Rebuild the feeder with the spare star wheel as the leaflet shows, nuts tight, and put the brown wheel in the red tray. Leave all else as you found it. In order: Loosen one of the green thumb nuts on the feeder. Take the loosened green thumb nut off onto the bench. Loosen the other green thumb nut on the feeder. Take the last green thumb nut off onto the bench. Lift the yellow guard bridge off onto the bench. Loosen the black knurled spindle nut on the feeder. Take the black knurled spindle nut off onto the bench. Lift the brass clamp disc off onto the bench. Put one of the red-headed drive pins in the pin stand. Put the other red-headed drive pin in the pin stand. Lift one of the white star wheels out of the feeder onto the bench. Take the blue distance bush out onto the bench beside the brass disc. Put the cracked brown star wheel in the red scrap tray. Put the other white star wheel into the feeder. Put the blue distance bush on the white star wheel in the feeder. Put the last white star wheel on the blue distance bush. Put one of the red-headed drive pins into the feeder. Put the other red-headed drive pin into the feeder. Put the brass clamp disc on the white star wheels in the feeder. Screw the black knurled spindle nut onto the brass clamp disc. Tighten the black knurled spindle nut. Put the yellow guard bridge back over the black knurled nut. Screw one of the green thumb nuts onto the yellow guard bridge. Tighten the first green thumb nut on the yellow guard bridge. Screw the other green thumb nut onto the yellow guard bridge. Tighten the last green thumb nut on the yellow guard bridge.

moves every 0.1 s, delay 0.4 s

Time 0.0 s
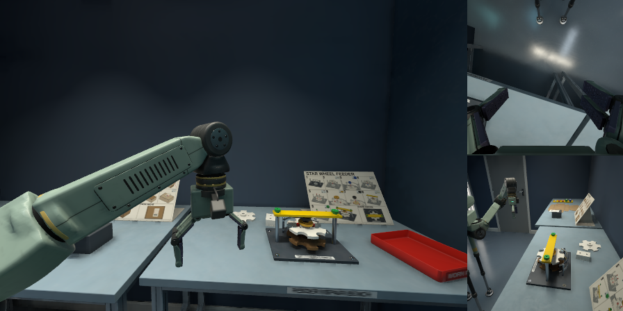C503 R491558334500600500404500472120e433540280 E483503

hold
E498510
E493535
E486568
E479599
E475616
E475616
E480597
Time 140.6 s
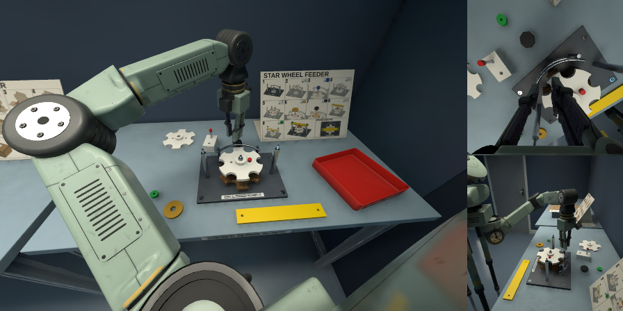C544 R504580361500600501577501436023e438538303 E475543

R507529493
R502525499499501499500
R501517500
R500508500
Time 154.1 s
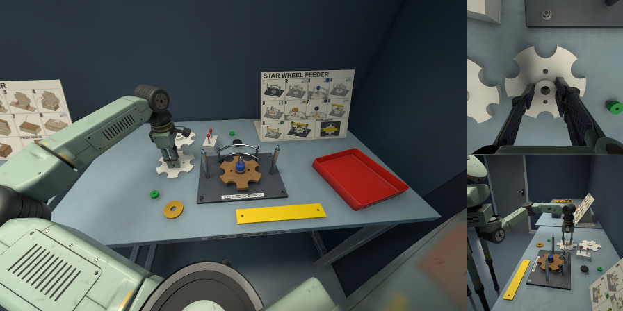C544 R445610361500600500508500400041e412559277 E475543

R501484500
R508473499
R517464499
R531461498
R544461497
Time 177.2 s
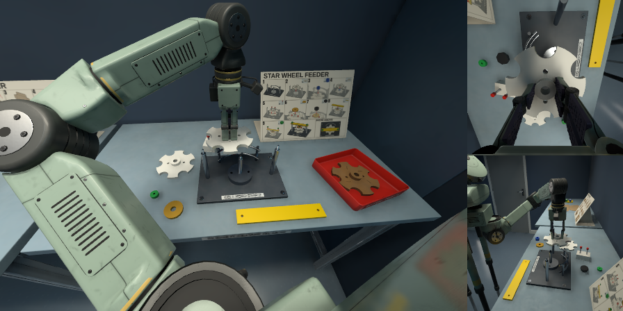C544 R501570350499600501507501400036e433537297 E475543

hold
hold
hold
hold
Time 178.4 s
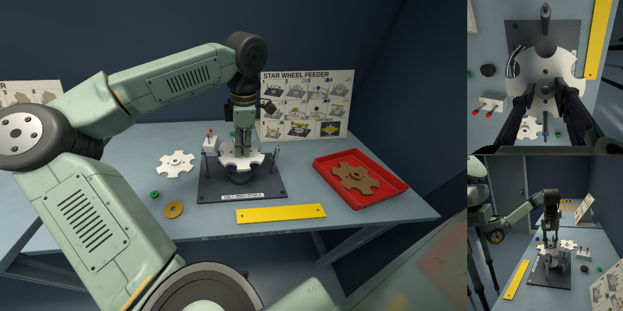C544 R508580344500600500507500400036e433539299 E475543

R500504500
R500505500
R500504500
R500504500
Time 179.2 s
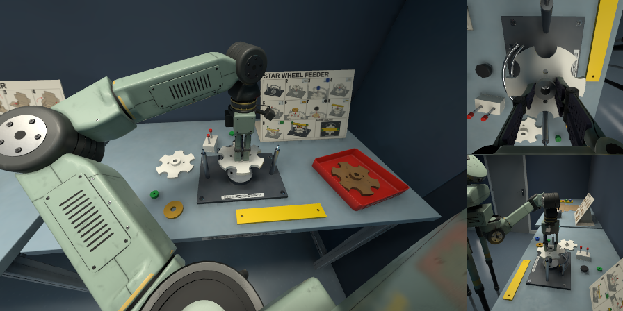C544 R508584345499600500508500400036e432541299 E475543

hold
hold
R500508500
R500517499500500499500
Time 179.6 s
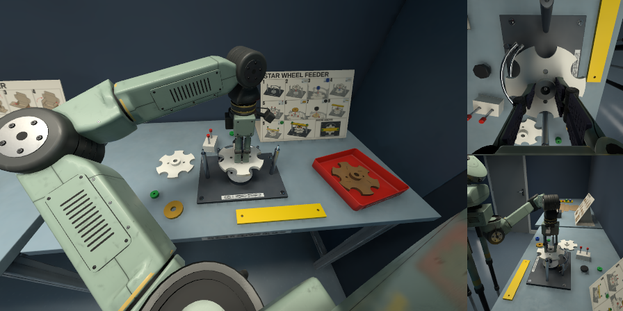C544 R508586344499600500508500400036e432541299 E475543

R500522499
R500523500
R500523500
R500523499500501500500
R500517499
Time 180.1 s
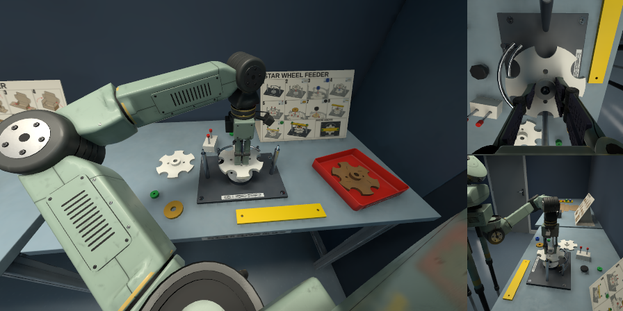C544 R508589344500600500508500400036e431543300 E475543

R500510500
R500504500
R500501500
hold
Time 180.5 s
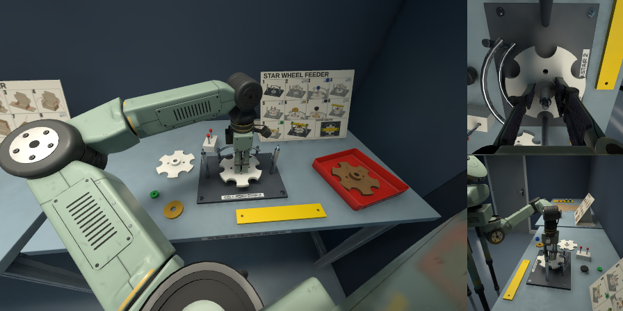C544 R508599344500600500507500400036e430547301 E475543

hold
R500499500
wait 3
R500500500500500500510
R500500500500500500508
hold
hold
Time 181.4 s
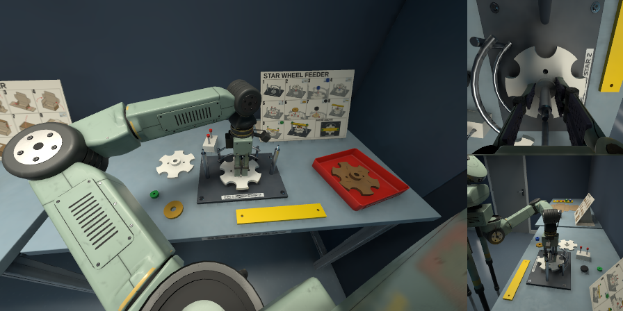C544 R508602344500600500507500400036e429549301 E475543

R500497500
R500490500
R500484500
R500481500
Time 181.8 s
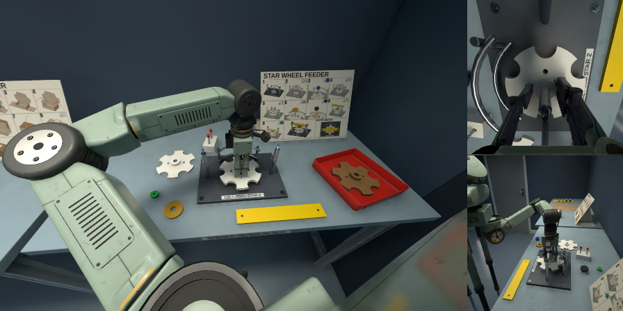C544 R508602344500600500507500400044e429549301 E475543

R500480500
R500480500
R500479500
R500480500
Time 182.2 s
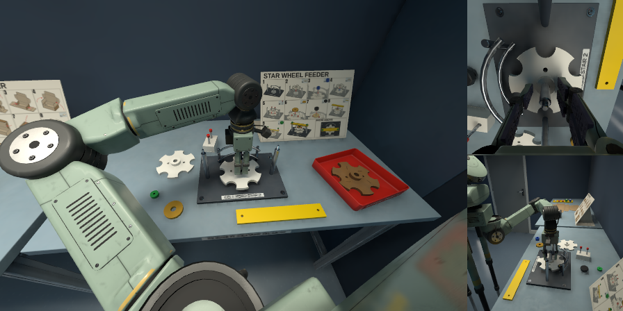C544 R508597344500600500507500400044e430547300 E475543

R499479500
R496476498
R489474493
R475474485
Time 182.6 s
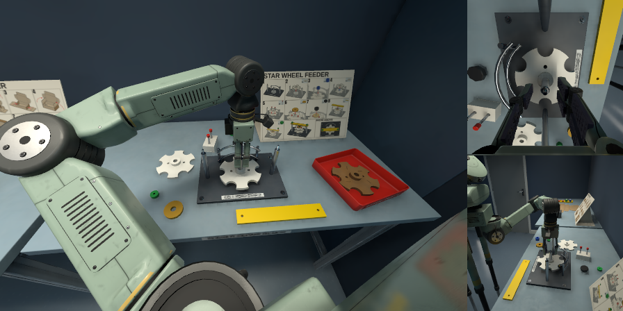C544 R508589344500600500507500400044e431544300 E475543

R462477477
R452482471
R448491469
R446501468e471517450
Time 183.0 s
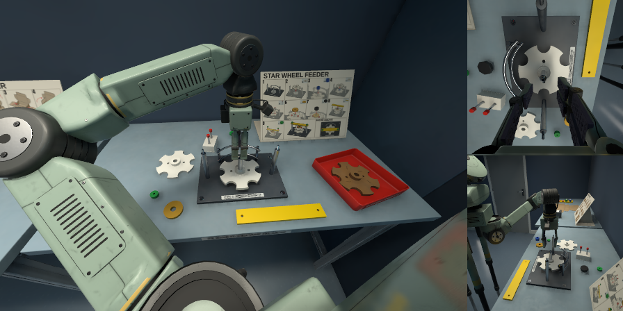C544 R505578342500600500507500400044e431540297 E475543

R448511468e476510440
R448520468e481506429
R450526469e488507429
R450529470e494509430
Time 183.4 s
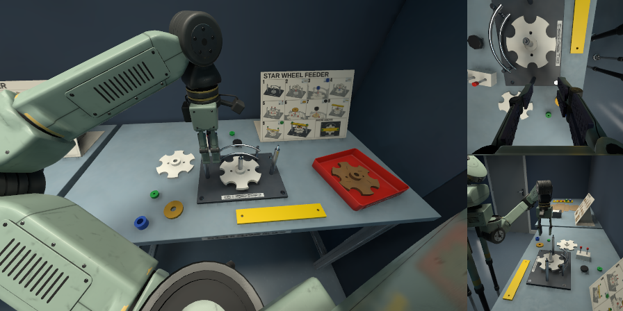C544 R485572330501600501507501400044e420543280 E475543

R451528471e500508433
R452527470e507506435
R453529471e509511442
R459530475e509514453
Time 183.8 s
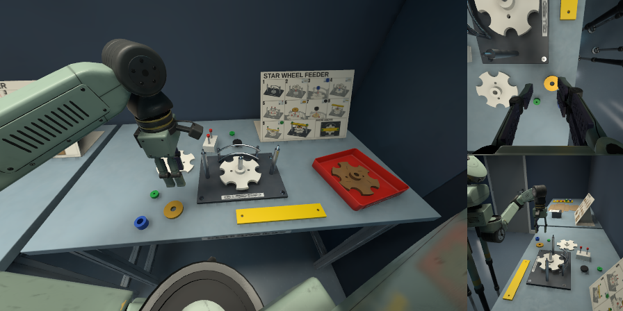C544 R463581317501600501507501400044e411548252 E475543

R468530480e511507463
R482526489e507503479
R493518496
R499509499
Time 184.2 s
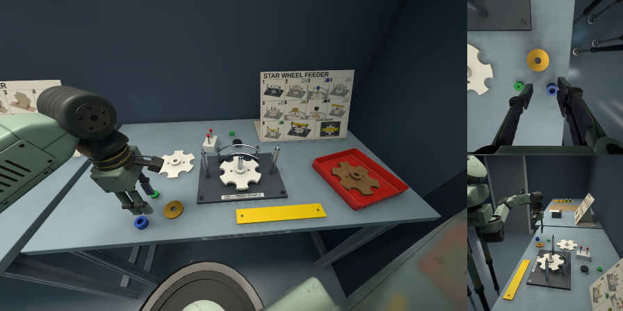C544 R443593305501600500507500400044e412552225 E475543

hold
hold
hold
hold
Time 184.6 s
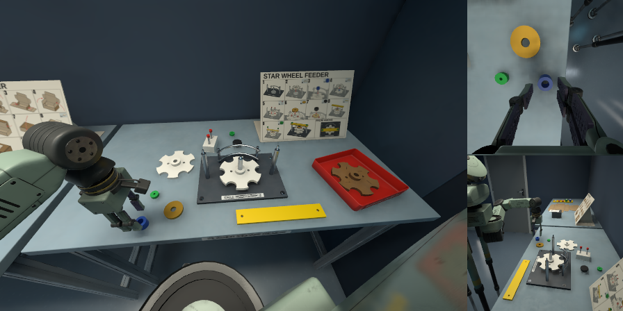C544 R436603300501600500507500400044e415556214 E475543

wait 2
R499507501
R499513501
R500517501
R501516500
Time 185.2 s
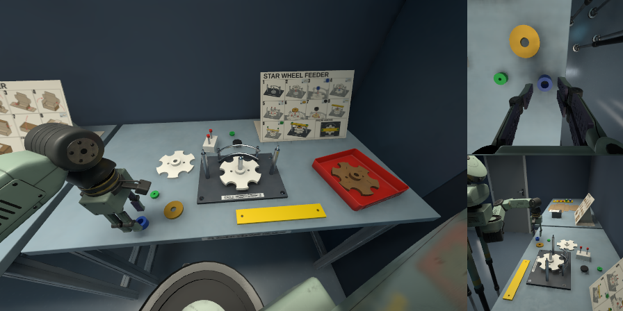C544 R436603300500600500507500400044e415556214 E475543

R500513500
R500508500
R500504500
R500501500
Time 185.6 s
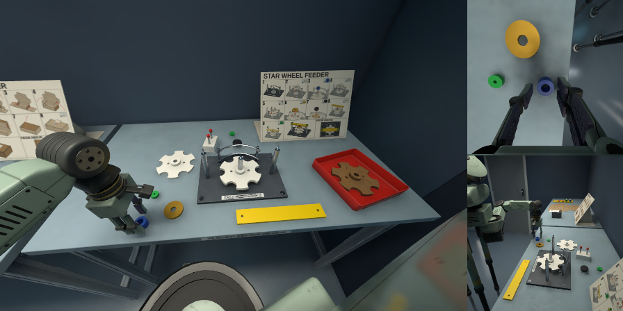C544 R436609301500600500507500400044e414558214 E475543

hold
R500500500499500500500
hold
R500500500
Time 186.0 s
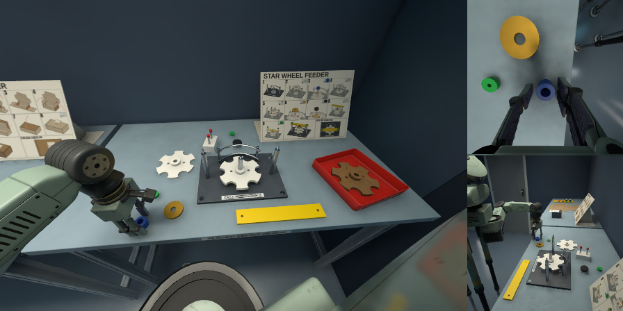C544 R436612301500600500507500400044e414560214 E475543

R500500500500500500460
R500500500500500500460
R500500500500500500460
R500500500500500500462
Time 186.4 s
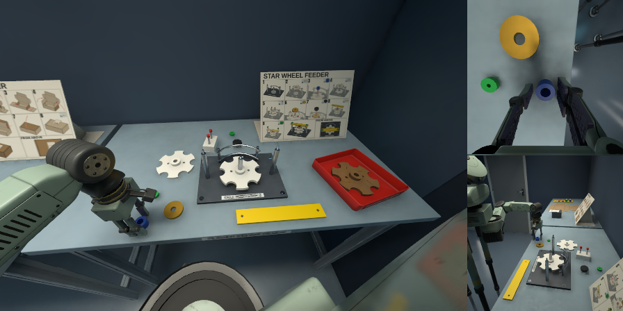C544 R436612301500600499507499400044e414560214 E475543

hold
hold
hold
hold
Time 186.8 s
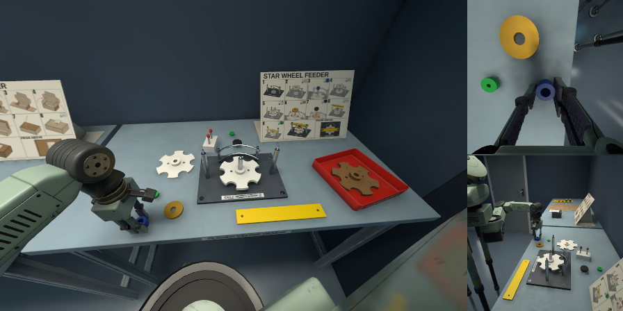C544 R436612301500600499507499400030e414560214 E475543

R500498500
R501491500
R504482502
R514472509
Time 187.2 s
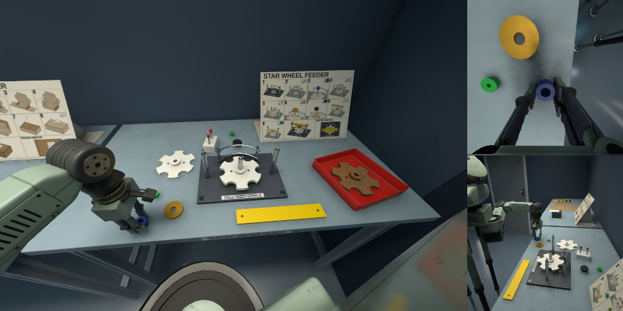C544 R436612301500600499507499400030e414560214 E475543

R526466516500500500500
R538464523
R546464528
R548465530e501473553
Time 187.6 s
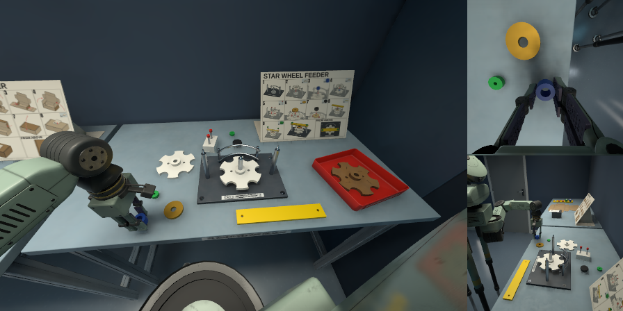C544 R437607301500600499507499400030e414558215 E475543

R549465531e501481559
R550465530e503488564
R550466530e507490567
R551470531e514489566
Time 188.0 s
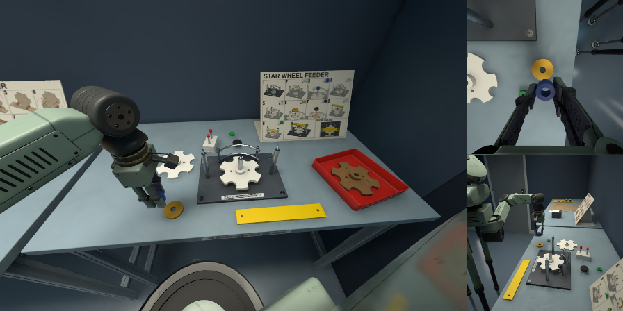C544 R454591311499600499507499400030e414545229 E475543

R553476533e519492570
R555490533501500500500e523498568
R555502534e527503565
R551512531e528505556
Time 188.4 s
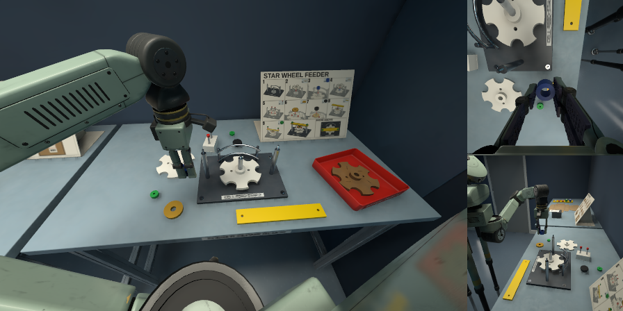C544 R475576324500600499507499400030e416538256 E475543

R544518527e524514550
R528522518e513518534
R512522509e503514516
R503513502e498507504
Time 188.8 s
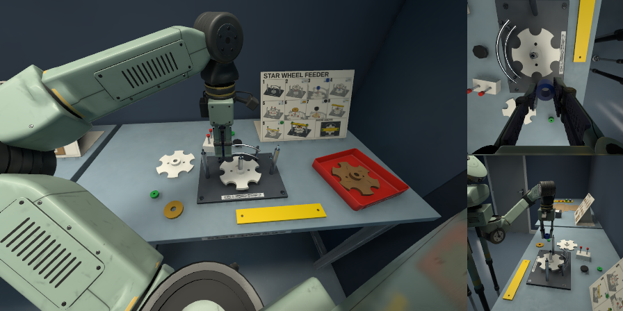C544 R498573338499600499507499400030e426536285 E475543

R501505500
hold
hold
R499500500
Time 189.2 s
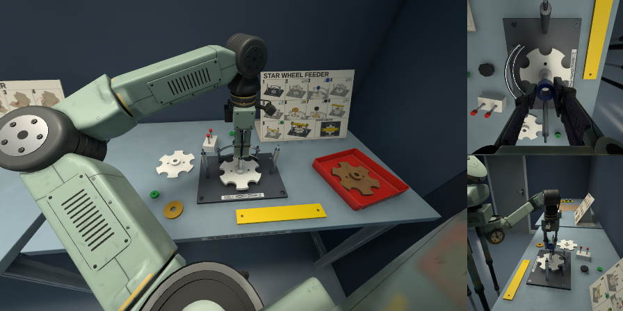C544 R508581344500600500507500400030e433541300 E475543

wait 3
R500501500
R500503500
R500504500
R500505500
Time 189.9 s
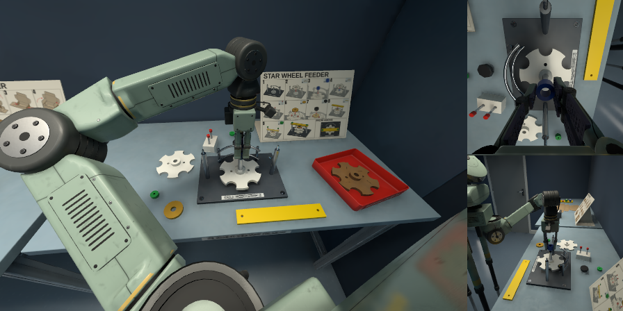C544 R508582344500600500507500400030e432542300 E475543

R500505500
R500505500
R500505500
R500505500
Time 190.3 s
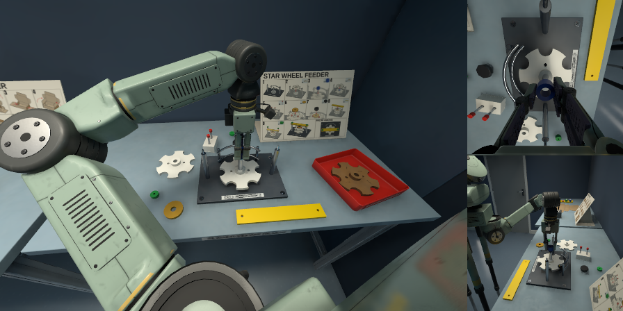C544 R508583344500600500507500400030e432542300 E475543

R500504500
R500504500
R500505500
R500505500
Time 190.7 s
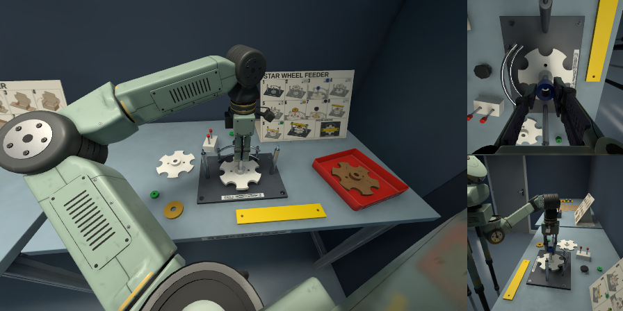C544 R508585344500600500507500400030e432543300 E475543

R500504500
hold
hold
hold
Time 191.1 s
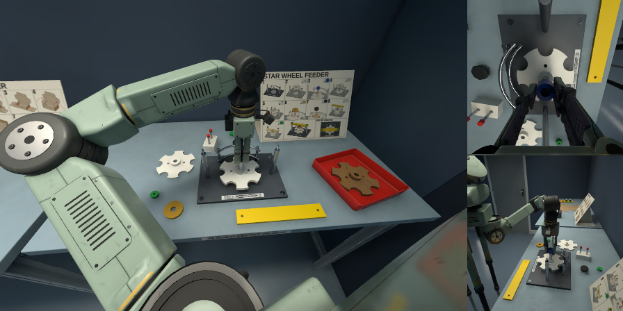C544 R508587344500600500507500400030e432544301 E475543

R500508500
R500516500
R500521500
R500521500
R500517500
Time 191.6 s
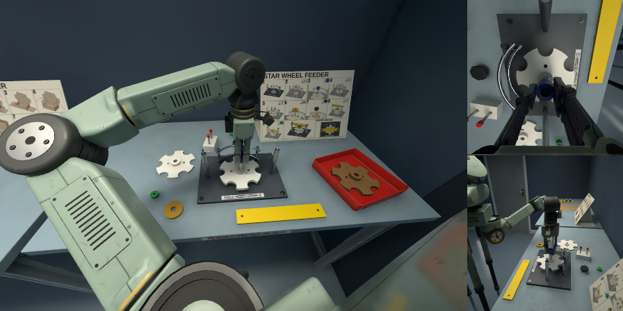C544 R508588344500600500507500400030e431544301 E475543

R500511500
R500505500
hold
hold
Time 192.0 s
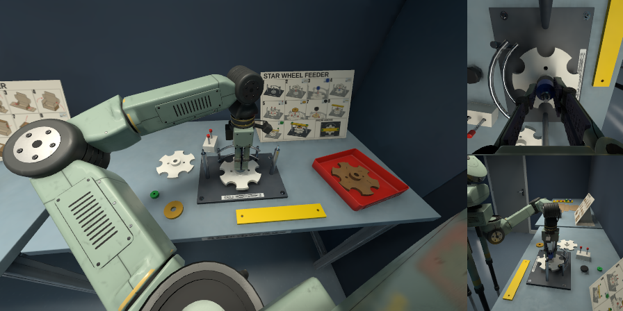C544 R508596344500600500507500400030e430548301 E475543

R500500500500500500519
hold
hold
hold
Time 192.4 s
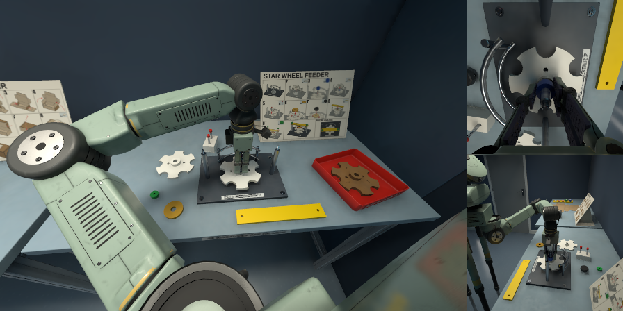C544 R508599344500600500507500400030e430549302 E475543

hold
hold
R500498500
R500491500
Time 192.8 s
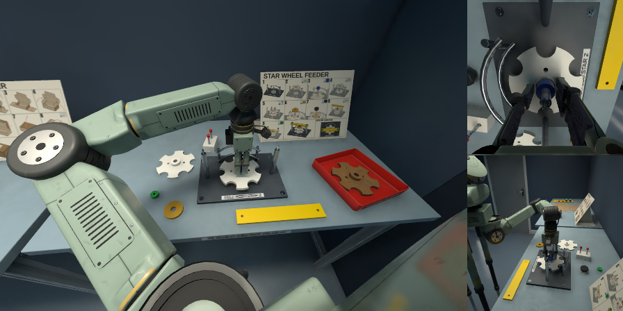C544 R508599344500600500507500400044e430549302 E475543

R500484500
R500480500
R500480500
R500481500
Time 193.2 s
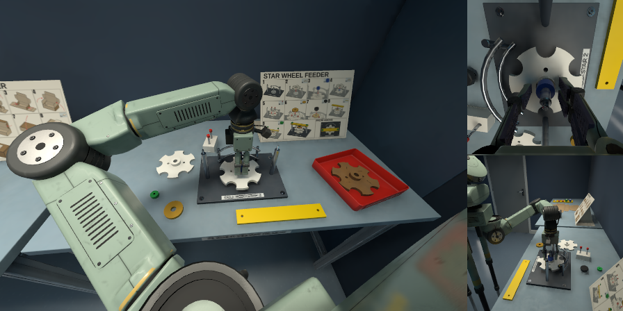C544 R508598344500600500507500400049e430549302 E475543

R500479500
R498477500
R494475502
R481473505
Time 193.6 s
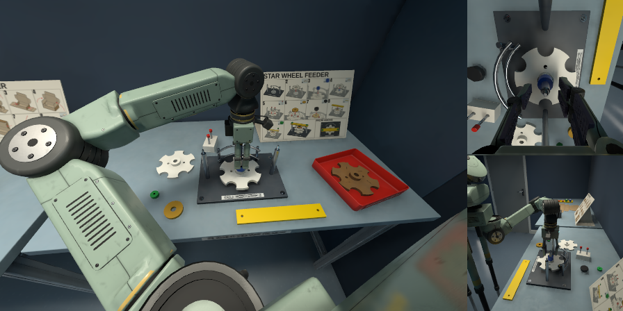C544 R508590344500600500507500400049e431546301 E475543

R466473509
R451479512
R442486515
R439495516
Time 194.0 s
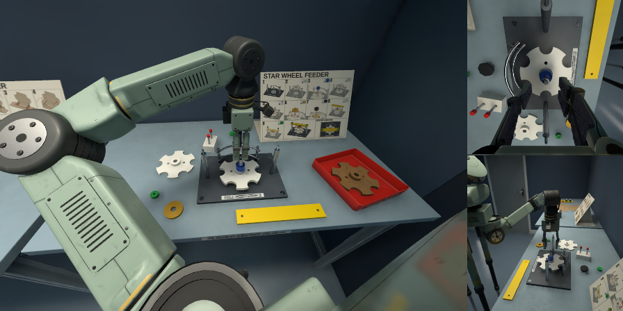C544 R506580345500600500507500400049e432542300 E475543

R440502516e483511480
R443516515e485505476
R445529514500499501500e485509478
R451538512e484519484
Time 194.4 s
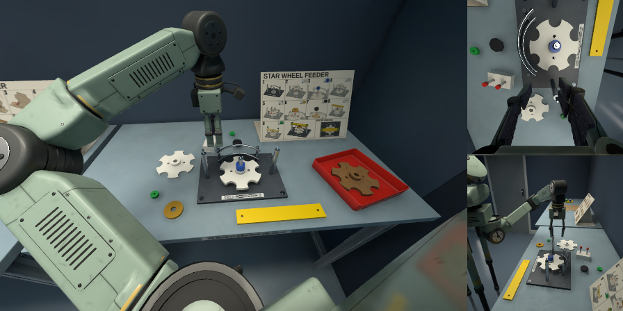C544 R485572350501600500507500400049e426543292 E475543

R454543512e486517485
R461544510e490510485
R468542508e492511489
R480534505
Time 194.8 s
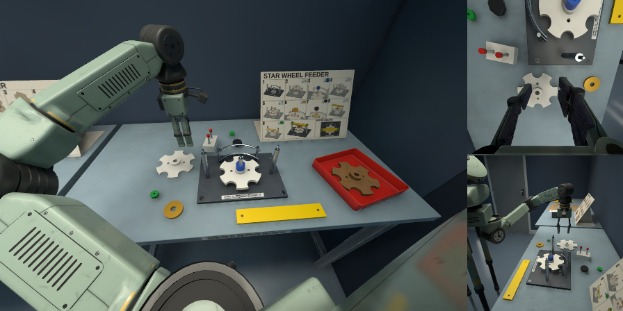C544 R461580357501600500508499400049e419547284 E475543

R492524503
R498513501
hold
hold
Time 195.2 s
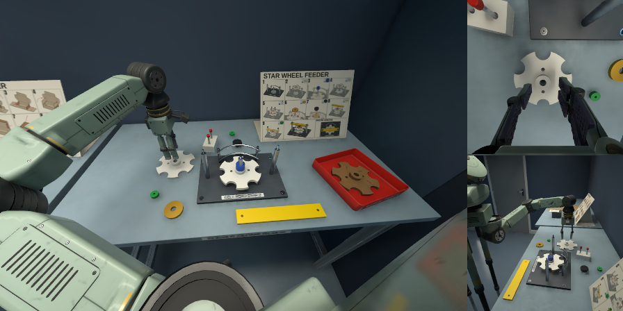C544 R446598360500600499508499400049e414553278 E475543

hold
hold
hold
hold
R501509500
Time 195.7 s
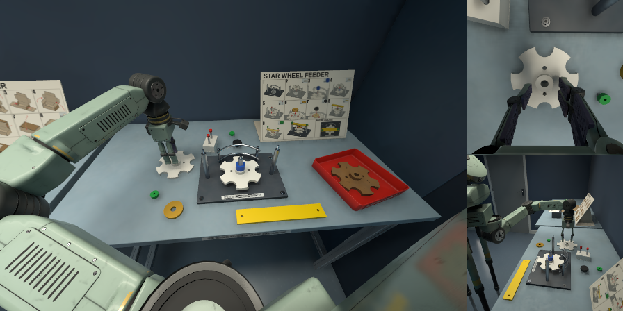C544 R445602361500600500508500400049e413557278 E475543

R501518501
R500520501
R500514500
R500507500
R500502500
hold
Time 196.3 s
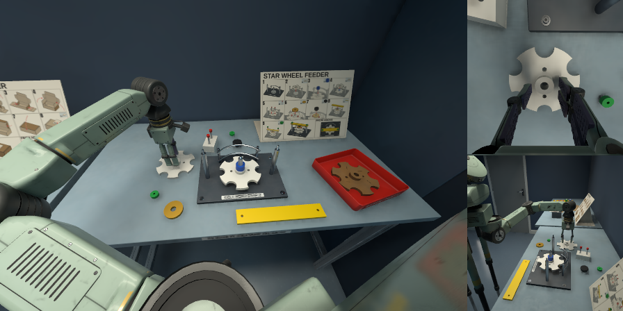C544 R445606361500600500508500400049e413558278 E475543

hold
R500500500500500500460
R500500500500500500460
R500500500500500500460
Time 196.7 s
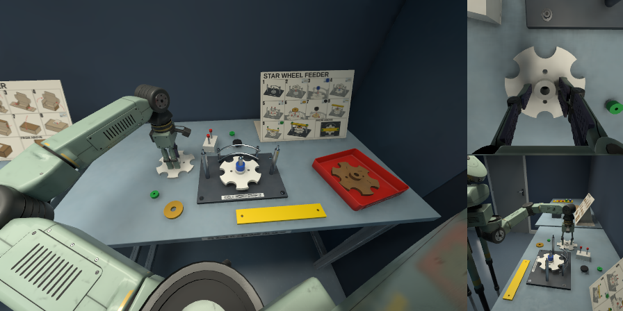C544 R445610361500600500508500400049e412560278 E475543

R500500500500500500460
R500500500500500500463
hold
hold
hold
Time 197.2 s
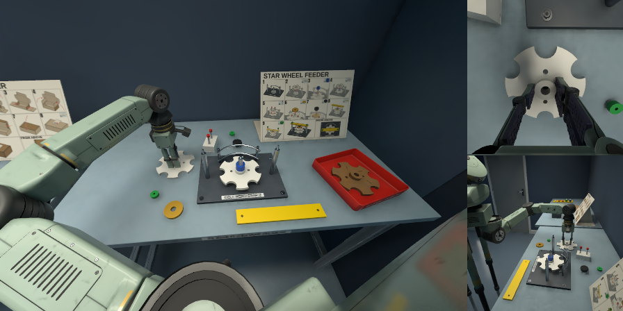C544 R445610361500600500508500400037e412560278 E475543

R501495500
R501487500
R504473499
R510459497
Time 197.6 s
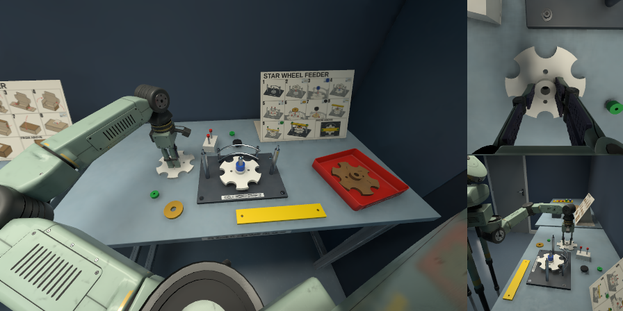C544 R445610361500600500508500400036e412560278 E475543

R517449495
R523442494
R527442493
R530445492
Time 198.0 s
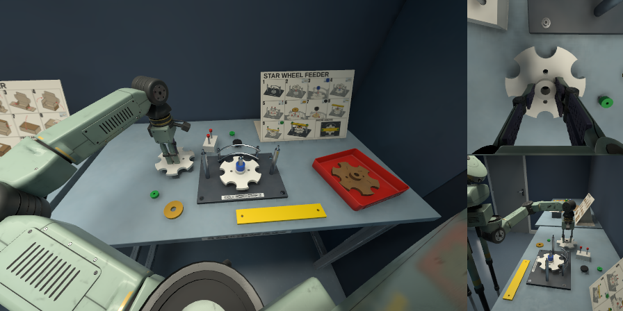C544 R446602361500600500508500400036e413557278 E475543

R537456490
R548474488
R557489486
R561497485
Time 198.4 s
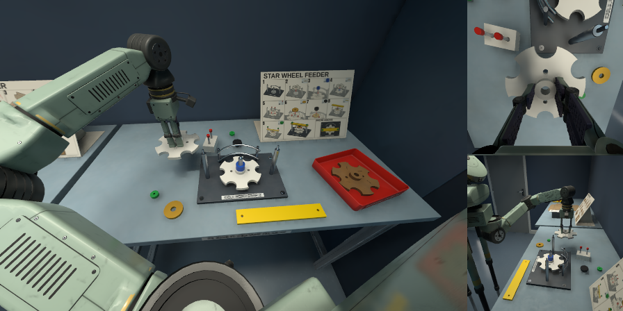C544 R456578358500600500508500400036e418546280 E475543

R565500483e515496521
R565501483e517500527
R558507485e516501526
R546517488e511512527
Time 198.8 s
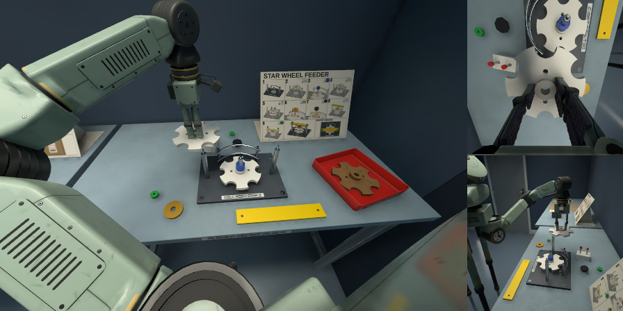C544 R477568353499600500508500400036e425536283 E475543

R529523492e505518522
R515525497
R505518499
hold
